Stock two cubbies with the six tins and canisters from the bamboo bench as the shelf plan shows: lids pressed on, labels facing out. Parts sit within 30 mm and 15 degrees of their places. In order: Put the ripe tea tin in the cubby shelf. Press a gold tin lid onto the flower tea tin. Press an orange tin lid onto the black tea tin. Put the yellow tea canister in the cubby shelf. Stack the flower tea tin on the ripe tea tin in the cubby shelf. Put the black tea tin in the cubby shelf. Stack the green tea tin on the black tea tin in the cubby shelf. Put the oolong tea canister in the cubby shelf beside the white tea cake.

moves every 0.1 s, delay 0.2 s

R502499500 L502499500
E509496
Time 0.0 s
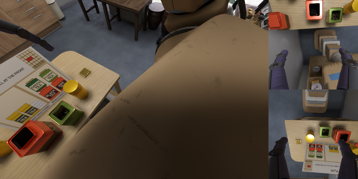C566 R434547285500600500449500414126t500426646i500574647e493479300 L405544217500600500551500586126t500575646i500426647e428475166 E442566

E532485
E564469
L502498501 E597453
E623441
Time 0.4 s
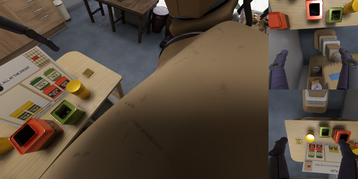C563 R440547292500600500440500420126t500426646i500574647e500480300 L403545227500600500560500580126t500575646i500426647e420476174 E448563

E637434
E638434
E625440
E597453
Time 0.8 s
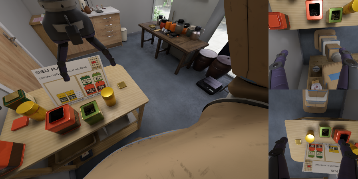C546 R485552314500600500404500472126t500426646i500574647e537484285 L417550285500600500596500528126t500575646i500426647e399481231 E484546

E561470
hold
hold
hold
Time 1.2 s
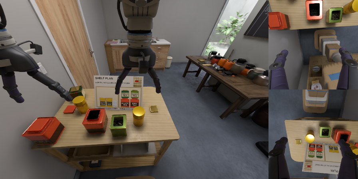C538 R507554315500600500400500498126t500426646i500574647e550486273 L434552304500600500600500502126t500575646i500426647e402483258 E499538

hold
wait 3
R502496498 L501496498e499499504
R502490498e498495504 L501490498e497496507
R502484499e497490506 L502483499e497491510
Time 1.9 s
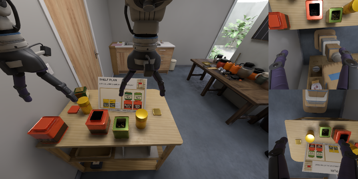C538 R508554315500600500400500499126t500426646i500574647e551487272 L435552305500600500600500501126t500575646i500426647e402483259 E500538

R501478499e495485504 L502478499e499485509
R501473498e493482500 L501473498e502479504
R501473498e493481500 L501473498e503478501
R502476498e494482501 L502475498e503478501
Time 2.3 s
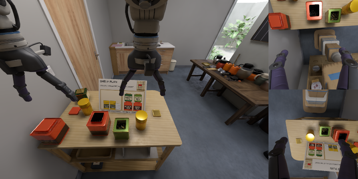C538 R508553315500600500400500499126t500426646i500574647e549487273 L435551305500600500600500501126t500575646i500426647e401484261 E500538

R502478498e496483502 L502477498e502479502
R502479498e497483503 L501478499e501480502
R501480498e497483503 L501480499e500480502
R501479498e497482503 L501479499e501479502
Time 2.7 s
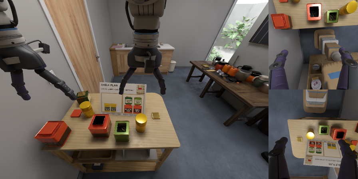C538 R508552315500600500400500499126t500426646i500574647e548488274 L435550305500600500600500501126t500575646i500426647e402483262 E500538

R502478498e496482502 L502478498e501479502
R502478498e496483502 L502477498e501479502
R502479498e497483503 L502478498e501480502
R501484498e501484505 L501483498e498482503
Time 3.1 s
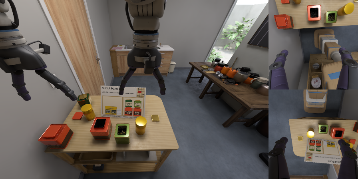C538 R508552315500600500400500499126t500426646i500574647e548488275 L435551305500600500600500501126t500575646i500426647e402483261 E500538

R501490498e503488505 L501489499e498488504
L502496499
hold
hold
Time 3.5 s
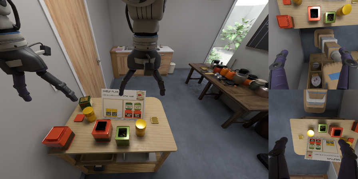C538 R508555315500600500400500499126t500426646i500574647e548491277 L435552306500600500600500501126t500575646i500426647e401486262 E500538

hold
R502499498
hold
L503500499500499500500
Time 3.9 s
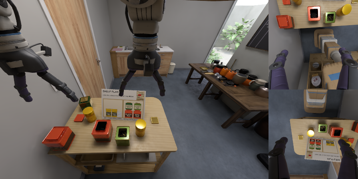C538 R508554315500600500400500499126t500426646i500574647e548490276 L435552305500600500600500501126t500575646i500426647e401485262 E500538

L505503500500497500500
R502499498 L508506501499496499500
L511509502498494498500
L515513502498492498500e500511519
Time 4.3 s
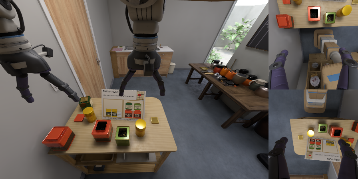C538 R508554315500600500400500499126t500426646i500574647e548490276 L437555306501600499600499506126t500575646i500426647e401486264 E500538

L518516502497489497500e499515523
L521518502496487496500e499518525
L525521502496485495500e499521526
L528523501495483494500e498525527
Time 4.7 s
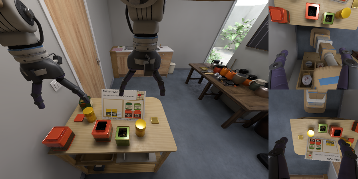C538 R508554315500600500400500499126t500426646i500574647e548490276 L445562308506600494597495523126t500575646i500426647e401492273 E500538

L530523499493480493500e498529528
L533524497491477492500e497533528
L535524495490475491500e497537526
L537523494488472490500e496542524
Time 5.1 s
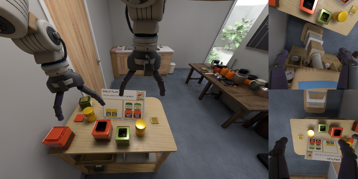C538 R508554315500600500400500499126t500426646i500574647e548490276 L456572308517598488587491549126t500575646i500426647e400504285 E500538

L539521493485469490500e495546522
L539518492482466490500e496549519
L538515493479464489500e495554515
L536512494475461489500e495558510
